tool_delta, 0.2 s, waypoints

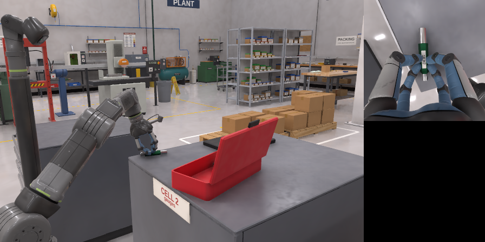R -145 425 1258, 33 94 8, -48 24 -84, 17, tips 0 -16 144, 14 2 143, 3 17 144, -17 -4 144. Camera 448, 0 23 97, 100 2 0

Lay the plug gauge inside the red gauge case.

R501500499500500500485t500507497i488498494m497486492r515503493
